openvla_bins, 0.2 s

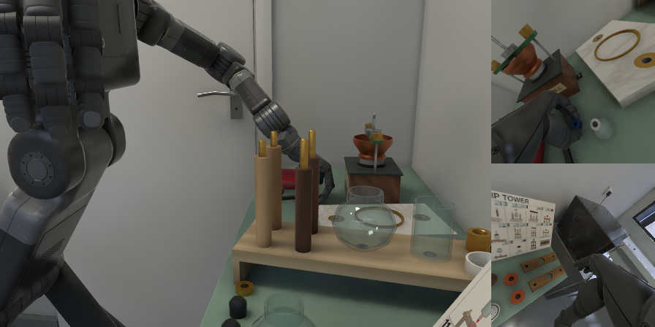R -111 -43 277, 2 96 27, 36 24 -90, 96, tips 15 -12 123, 21 106 124, 4 106 125, -13 107 122, -28 104 102. L 171 85 1040, 2 96 26, -100 3 -1, 16, tips 14 -30 124, 24 -61 125, 5 -61 125, -10 -43 56, -22 -42 51. Base. Camera 377, -3 -96 -26

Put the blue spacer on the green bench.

128 128 128 128 128 128 255 128 128 128 128 128 128 128 128 128 128 128 128 128 128 128 128 128 128 128 128 128 51 128 130 128 128 127 128 128 126 128 128 128 128 128 128 128 128 128 128
